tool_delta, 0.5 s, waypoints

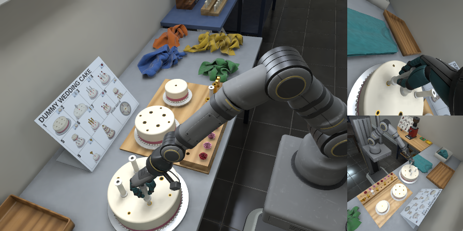R -169 731 408, -2 100 1, -99 -2 -10, 10, tips 13 28 104, 21 49 105, 5 52 105. Base. Camera 902, -8 71 70, 99 11 0

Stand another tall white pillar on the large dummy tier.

R500500535500500500490t501513496i499494498m500493497 B500500500
